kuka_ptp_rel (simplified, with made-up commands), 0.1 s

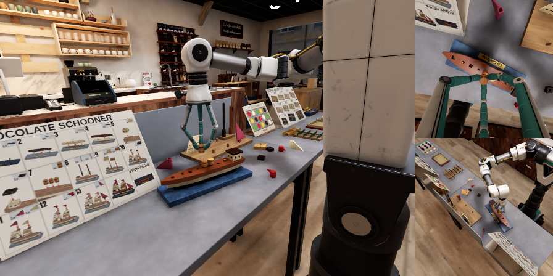R joints 69 40 -68 107 -105 101 -11, 460 -109 151, 0 -1 -100, -30 -96 1, 16, tips 0 -14 198, 12 7 199, -13 7 199. Torso joints 385. Base. Camera -15 354 386, 66 -69 -30, -73 -69 -3

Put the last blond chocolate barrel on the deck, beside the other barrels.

PTP_REL {A1 -0.54, A2 -0.51, A3 -0.60, A4 -0.42, A5 -0.83, A6 -0.68, A7 -0.74}
GRIP(1.1)
